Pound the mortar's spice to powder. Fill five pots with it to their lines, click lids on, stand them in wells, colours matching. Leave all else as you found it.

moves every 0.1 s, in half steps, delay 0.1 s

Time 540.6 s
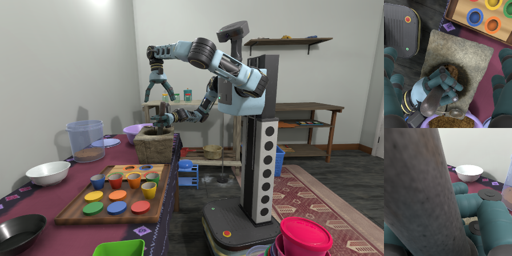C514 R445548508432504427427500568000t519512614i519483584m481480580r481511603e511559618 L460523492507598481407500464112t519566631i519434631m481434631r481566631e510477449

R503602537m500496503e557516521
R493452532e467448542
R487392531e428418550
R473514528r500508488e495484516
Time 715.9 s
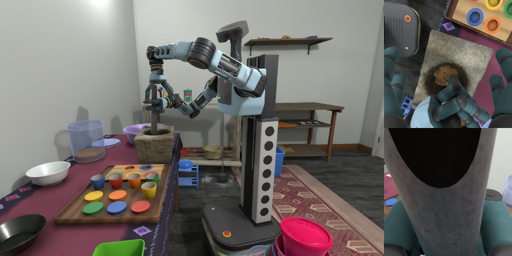C514 R438532504432504426426500568000t519512615i519483584m481480580r481510603e499553613 L460523493507598481408499460100t519558631i519442631m481442632r481559631e511477449

R512424538e474448538 L528516535504454511500t500489500i500511500m500511500r500489500
R510426549505502496500m500497503e481444546 L531516536506452511500t500489495i500511497m500511497r500489497
R504436559505504496500e492444555 L529516537506452513500t500489490i500511493m500511493r500489493
R499450570505506496500e506446563 L529516537506454513500t500484483i500513486m500513486r500487486
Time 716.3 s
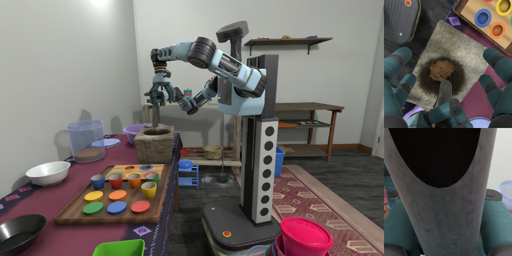C514 R439520510432504427427500568000t519512615i519483584m481480580r481510603e497546620 L464526499506599485422495438074t519544629i519454630m481454630r481546630e511477449

R494464578505508496500e518446568 L529516537506454511500t500485484i500516483m500516483r500484483
R491478583505510496500e529448571 L531516536506454511500t500488488i500513485m500513485r500487485
R488486586505512496500e537448570 L528516535506454511500t500491492i500510489m500510489r500490489
R487490584505512496500e543446568 L528516535506454513500t500493496i500509493m500509493r500491493
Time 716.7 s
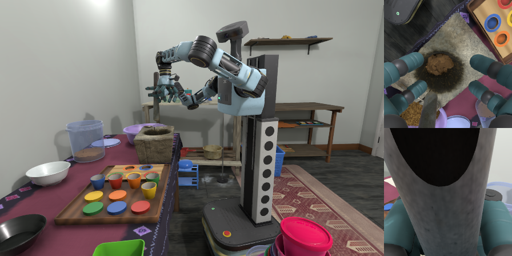C514 R437516523429504430430500571000t519512615i519483584m481480580r481510603e502539631 L468529505502599488442492419040t519527612i519471614m481471614r481529614e512475449

R486490587505512496500e546440565 L530516534506454513500t500497498i500507496m500507496r500493496
R486490587505512496500e551434566 L530516534506454513500t500497499i500503498m500503498r500497498
R486490587505512496500m500497504e553432561 L530516534506454511500t500499500
R486490587506512498500 L528516535506452511500t500497499i500504498m500504498r500496498
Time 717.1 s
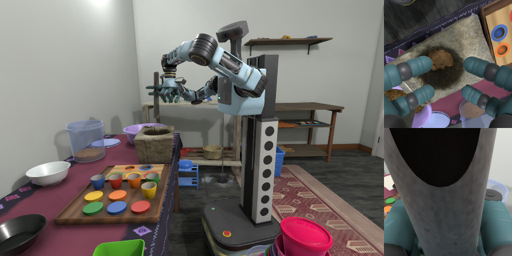C514 R434515538425504434434500575000t519512615i519483584m481480580r481510603e511530641 L472532511498600491465491407028t519522609i519477609m481477609r481523609e512473450

R486492587505512496500e556444543 L528518535506452511500t500500501i500501500m500501500r500499500
R488492586505512496500e557462534 L530518534506454511500t500498499i500505498m500505498r500495498
R488492586505512496500e557482526 L531516536506454513500t500501501i500500501m500500501r500500501
R488490586503512497500e558490523 L531516536506454513500
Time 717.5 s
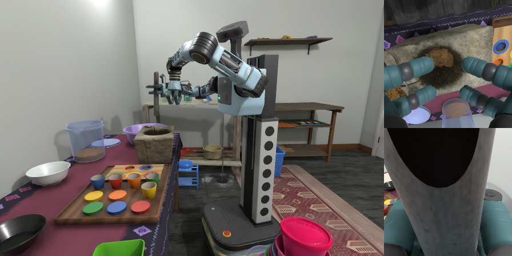C514 R431514552421505439439500579000t519512615i519483584m481480580r481510603e521525647 L476535517494600493492492401024t519520609i519480608m481480608r481520608e513471453

R488488586503512497500e554494518 L529516537506454513500
R486488588503512497500e551492515 L528516535506454511500
R486490587505512496500e546494512 L528518535506454511500
R485490583505512496500e539490511 L530516534506454511500
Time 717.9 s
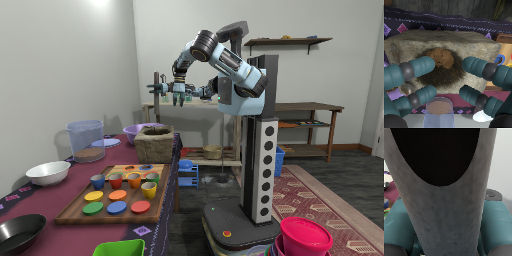C514 R429513566418504443443500582000t519512615i519483584m481480580r481510603e530526649 L480538524489599493519495402026t519521609i519479609m481479609r481521609e513469458

R487490571505512496500e530486509 L527516533506456511500
R492492547e517484507 L521510520505470509500
Re506484506 L514504510504484505500
L506500500
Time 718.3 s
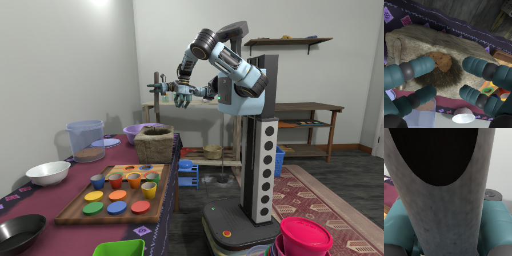C514 R426513578415504448448500585000t519512615i519483584m481480580r481510603e534526650 L483541529485599492540499408026t519521609i519479609m481479609r481521609e514467462

hold
hold
hold
hold
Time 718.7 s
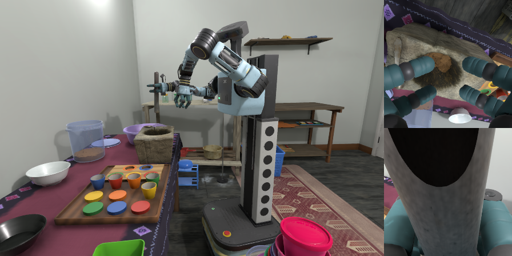C514 R426513578415504448448500585000t519512615i519483584m481480580r481510603e535526650 L483541529485599493542500409026t519521609i519479609m481479609r481521609e514467462

hold
R502494493504500494500
hold
hold
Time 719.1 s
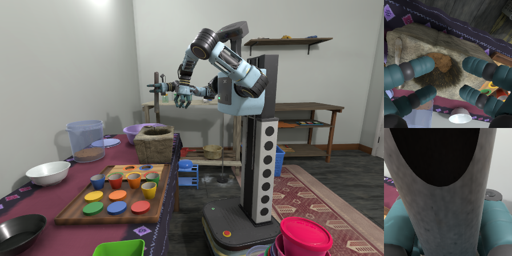C514 R426513578415505448448500585000t519512615i519483584m481480580r481510603e534525650 L483541529485599493541500409026t519521609i519479609m481479609r481521609e514467462

Rm500498505
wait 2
B501500498
B508500489
B521500472
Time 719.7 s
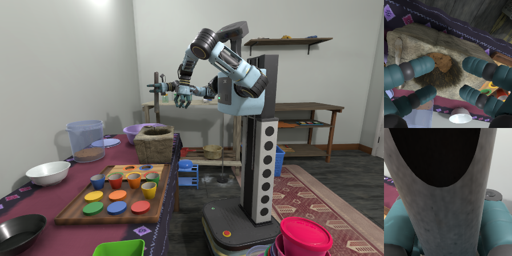C514 R426512579414505449449500586000t519512615i519483584m481480580r481510603e534525650 L483541530484599493540500408026t519521609i519479609m481479609r481521609e512467463

R499496496 B535499455
B544499443
Rm500497504 B547498438
B544498440
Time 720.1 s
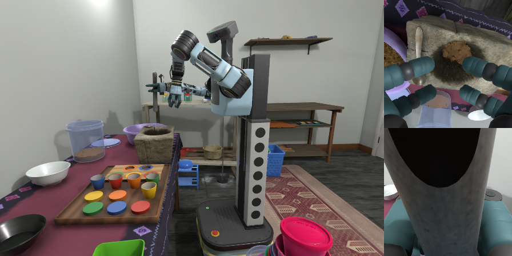C514 R417513599407505463463500593000t519512615i519483584m481480580r481510603e537525651 L466541541484599496526500403026t519521609i519479609m481479609r481521609e486467470

B537499449
B526500464
B513500483
hold
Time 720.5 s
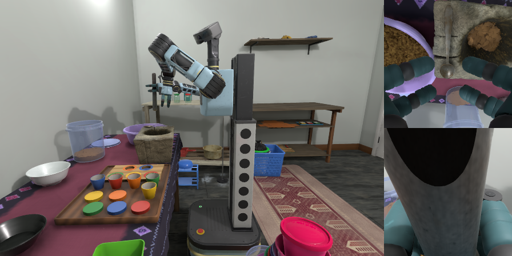C514 R414513614404505474474500596000t519512615i519483584m481480580r481510603e539525652 L456541551483599497514500401026t519521609i519479609m481479609r481521609e468466478

hold
hold
hold
hold
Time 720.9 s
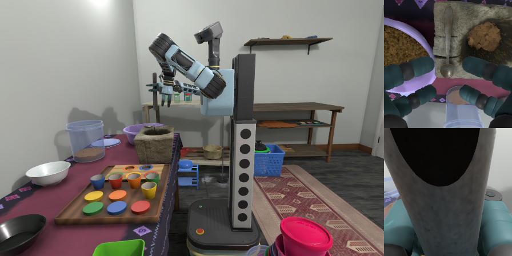C514 R415512613404505474474500596000t519512615i519483584m481480580r481510603e539525652 L457541550483599497515500401026t519521609i519479609m481479609r481521609e468467477

hold
hold
hold
hold
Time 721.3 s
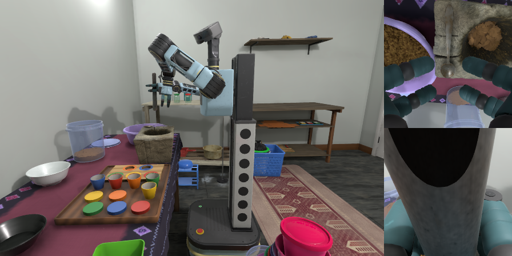C514 R415513613404505474474500596000t519512615i519483584m481480580r481510603e539525652 L457541550483599497515500401026t519521609i519479609m481479609r481521609e468467477

hold
R503492497 L501528497
L501560496
L503590495
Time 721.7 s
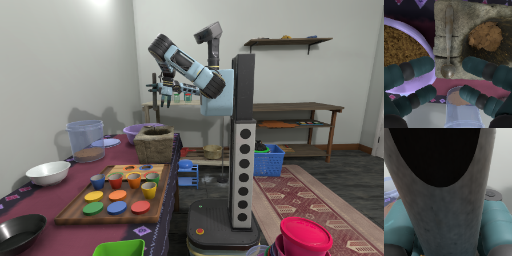C514 R415512613404505474474500596000t519512615i519483584m481480580r481510603e539525652 L457545550483599497515500401026t519521609i519479609m481479609r481521609e467468478

L503602495e481536527
L500606494e482538529
L498604494e485538530
L498590494e485536526
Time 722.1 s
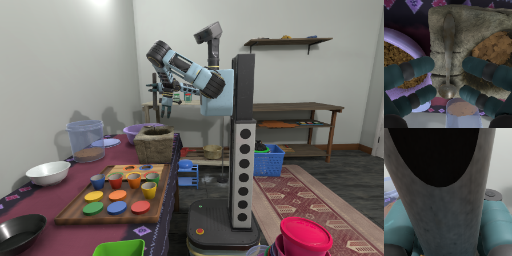C514 R415512613404505474474500596000t519512615i519483584m481480580r481510603e539525652 L456562550483599497515500401026t519521609i519479609m481479609r481521609e464474482

L496570495e488532521
L499542496
L501520496
hold
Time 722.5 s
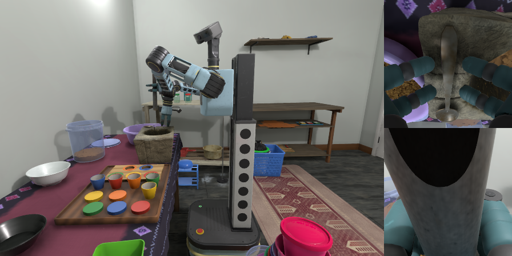C514 R415512613404505474474500596000t519512615i519483584m481480580r481510603e539525652 L455572550483599497515500401026t519521609i519479609m481479609r481521609e463478485

hold
L503498497502498499500
hold
hold
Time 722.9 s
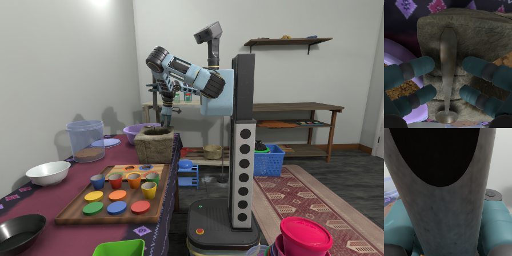C514 R415512613404505474474500596000t519512615i519483584m481480580r481510603e539525652 L455572550484599498515500401026t519521609i519479609m481479609r481521609e463478485

L501502497
L501504497
hold
hold
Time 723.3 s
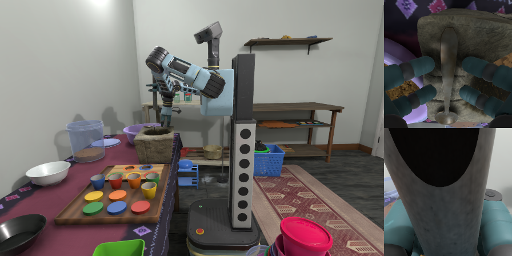C514 R415512613404505474474500596000t519512615i519483584m481480580r481510603e539525652 L455572550484599498516500401026t519521609i519479609m481479609r481521609e462478485

hold
L503500497t500495500i500505500m500505500r500495500
L503496497
Lm500505500
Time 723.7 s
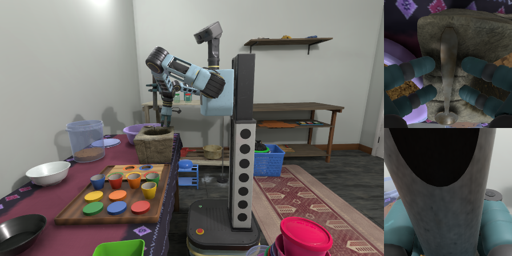C514 R415512613404505474474500596000t519512615i519483584m481480580r481510603e539525652 L455572550484599498516500401020t519518609i519482609m481482609r481518609e462479485

Lt500495500i500505500m500505500r500495500
Lt500495500i500505500m500505500r500495500
Li500505500m500505500r500495500
Lt500495500i500505500m500505500r500495500
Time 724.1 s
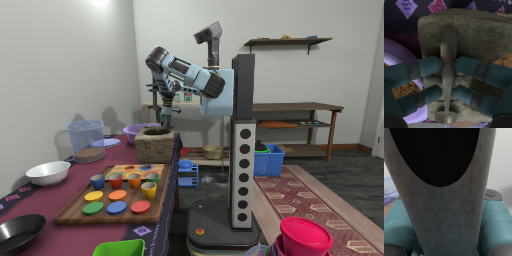C514 R415512613404505474474500596000t519512615i519483584m481480580r481510603e539525652 L455572550484599498516500401009t519513609i519487609m481487609r481513609e462478485

Lt500501500i500499500m500505500r500495500
Lt500501500i500499500m500501500r500495500
Lt500499499i500501499m500501499r500500499
Lt500496499i500505498m500503498r500498498
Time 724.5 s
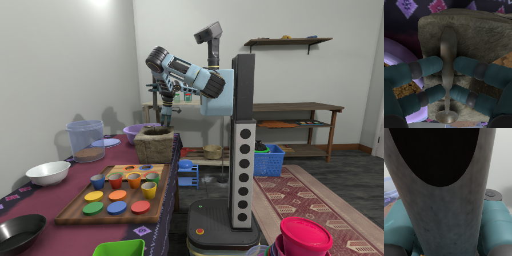C514 R415512613404505474474500596000t519512615i519483584m481480580r481510603e539525652 L455572550484599498516500401010t519513609i519487609m481489610r481509609e462478485

Lt500496498i500506497m500505497r500497497
hold
Lt500498499i500503498
Li500502499
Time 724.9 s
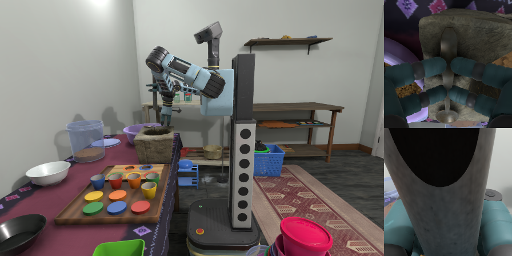C514 R415512613404505474474500596000t519512615i519483584m481480580r481510603e539525652 L455571550484599498516500401003t519510607i519491607m481493607r481508607e463478485

Lt500498500
L501498497i500503499m500502499r500497499
L501488497
L503480497t500497499i500505498m500504498r500496498
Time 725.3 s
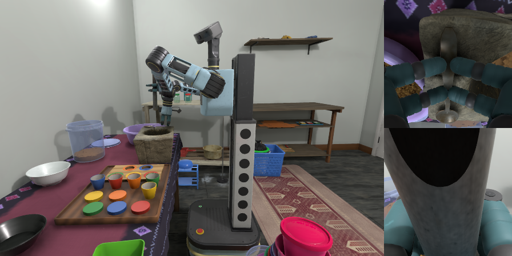C514 R415512613404505474474500596000t519512615i519483584m481480580r481510603e539525652 L455571550484599498516500401003t519509608i519491608m481492608r481507607e462478484

L503472497
L505462496
L503448497
L503448497t500496498i500506496m500505497r500495497
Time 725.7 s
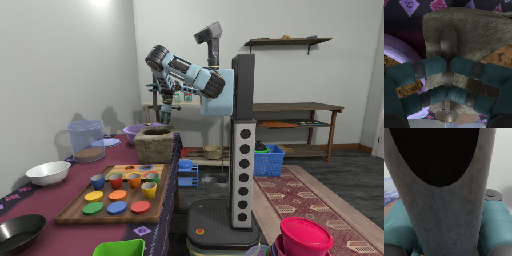C514 R415512613404505474474500596000t519512615i519483584m481480580r481510603e539525652 L455566550484599498516501401003t519509608i519491608m481493608r481507608e463476482

L503464497
hold
hold
hold
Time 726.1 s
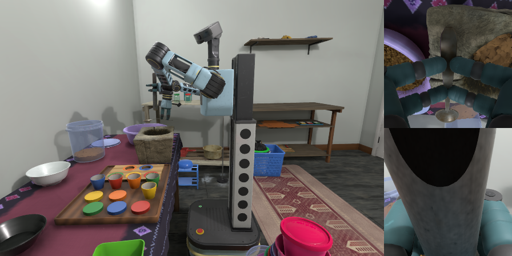C514 R415512613404505474474500596000t519512615i519483584m481480580r481510603e539525652 L455561550484599498516500401002t519509608i519491608m481493608r481507608e464474481

hold
L503490495506488494500e499498490
L503480495514476485500e493502473
L502474493518468477500e490506457
L503472491521464474500e488510451
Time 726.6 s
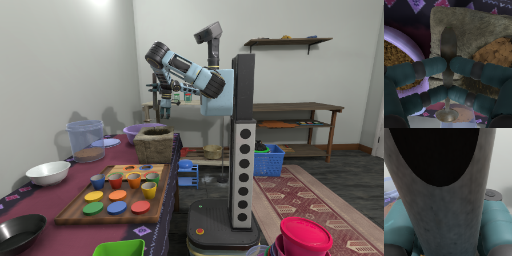C514 R415512613404505474474500596000t519512615i519483584m481480580r481510603e539525652 L455559550490599502526505403002t519509608i519491608m481493608r481507608e463474477

L503472491521462474500
L503470491521462474500
R503494495 L503470491521462474500
L503472491521464474500
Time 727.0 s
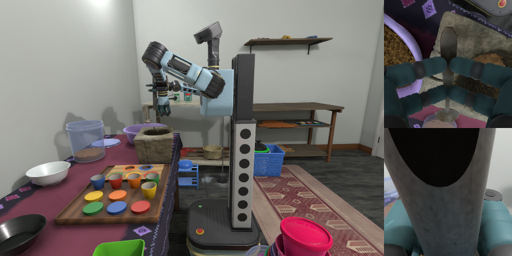C514 R415512613404505474474500596000t519512615i519483584m481480580r481510603e539525652 L456554549503599513547510412002t519509608i519491608m481493608r481507608e462476468

L503472491521464474500
L503472491523464474500
L503472491523462474500
L503472491521462474500e502512449
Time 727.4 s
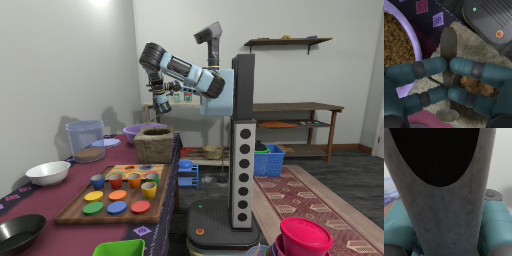C514 R415512613404505474474500596000t519512615i519483584m481480580r481510603e539525652 L456550548514595528566512426002t519509608i519491608m481493608r481507608e461479459

L503472491521462474500
L503472491521462474500
L505472490521462474500
L505474490521464474500
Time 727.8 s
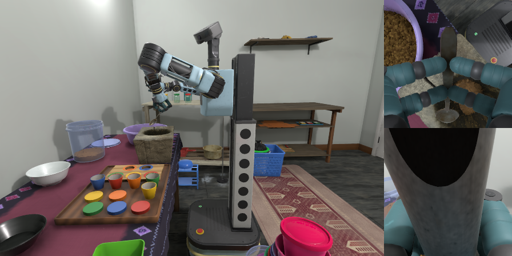C514 R415512613404505474474500596000t519512615i519483584m481480580r481510603e539525652 L456546548519588542582509443002t519509608i519491608m481493608r481507608e462481450

L505474490523464474500
L503478489526466475500
L501484485532472475500
L500494479536480476500e513554435
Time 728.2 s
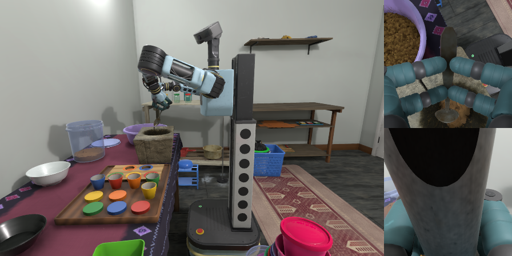C514 R415512613404505474474500596000t519512615i519483584m481480580r481510603e539525652 L456542547522578558592503461002t519509608i519491608m481493608r481507608e464485441

L496504474541488478500
L495512470544494480500
L495516470546498481500
L495520472547500483500
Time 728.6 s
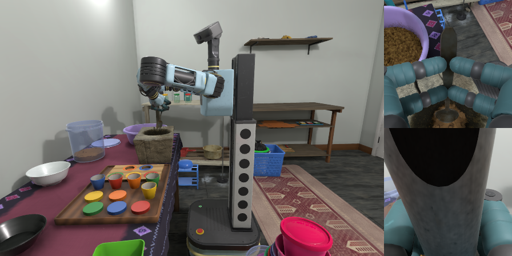C514 R415512613404505474473500596000t519512615i519483584m481480580r481510603e539525652 L455543543527559576594500466002t519509608i519491608m481493608r481507608e467499430

L496534474545500483500
L497552478542500487500e529620472
L500576485e524612488
L501592491510500497500e515588501
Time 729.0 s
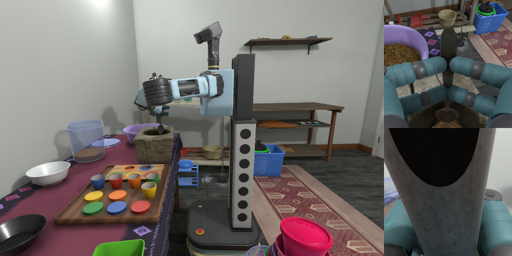C514 R415512613404505474474500596000t519512615i519483584m481480580r481510603e539525652 L454550540531537587594500466002t519509609i519491608m481493608r481507608e471517424

L504590499489500504500e496538514
L506574504471500509500
L507558508461498515500
L508546512455500517500
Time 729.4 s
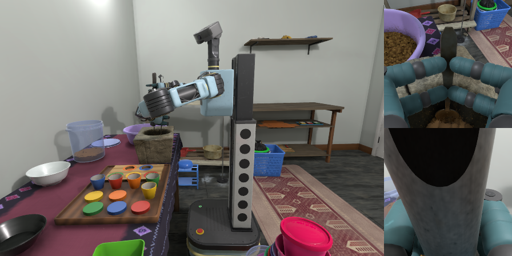C514 R415512613404505474474500596000t519512615i519483584m481480580r481510603e539525652 L455563541530547583594500466002t519509609i519491609m481493608r481507608e469520427

L508540512454500519500
L507538508453500517500
L504532501453498517500
L501526491453498517500
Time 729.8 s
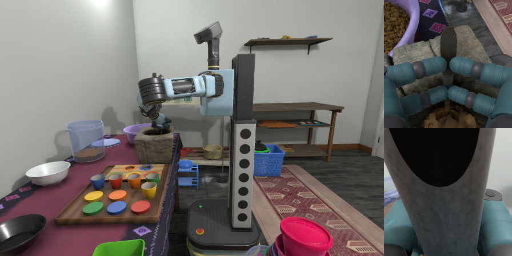C514 R415512613404505474474500596000t519512615i519483584m481480580r481510603e539525652 L455570543524570567594500466002t519509609i519491609m481493608r481507608e462509435

L498516486454500519500e475418567
L497506484454500519500
L498498486452500520500
L499494490451500518500
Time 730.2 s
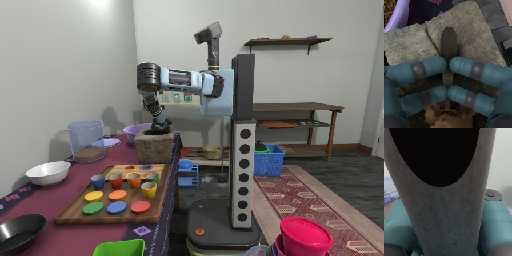C514 R415512613404505474474500596000t519512615i519483584m481480580r481510603e539525652 L454573540516588546594500466002t519509609i519491609m481493608r481507608e459496445

L499492490451500518500
L501492489453500517500
L501494489453500517500
L501492489454500519500
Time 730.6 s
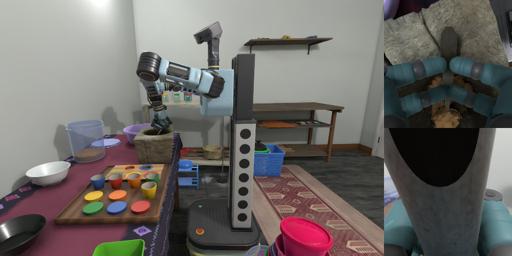C514 R415512613404505474474500596000t519512615i519483584m481480580r481510603e539525652 L454573539507598520594500466002t519509608i519491608m481493609r481507609e458486458

L502484493451500518500e512454595
L502472499453500517500
L508456512457500516500
L513444521464500514500
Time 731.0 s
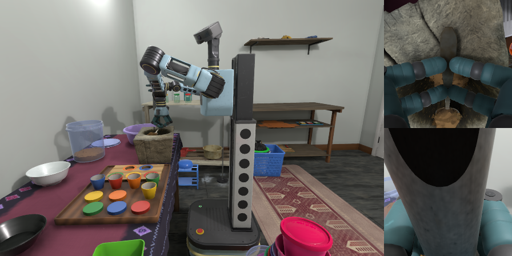C514 R415512613404505474474500596000t519512615i519483584m481480580r481510603e539525652 L453569538498600493594500467002t519509608i519491608m481493609r481507609e460479474

L512454519476500510500
hold
hold
hold
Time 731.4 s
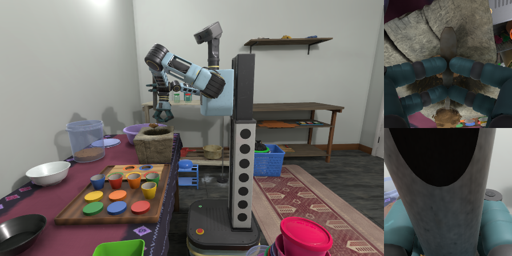C514 R415512613404505474474500596000t519512615i519483584m481480580r481510603e539525652 L454564541494598483594500467002t519509608i519491608m481493609r481507609e463476480

hold
hold
L501484502516496497500
L497468503532492494500
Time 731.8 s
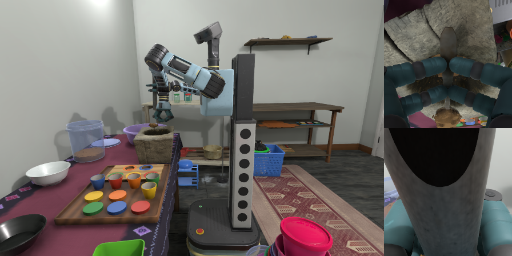C514 R415512613404505474474500596000t519512615i519483584m481480580r481510603e539525652 L454563541494599484594500467002t519509608i519491608m481493609r481507609e462476480

L495456504543488490500
L493452504547486489500e496500415
L494454506547486489500e498504416
L495452510548486491500
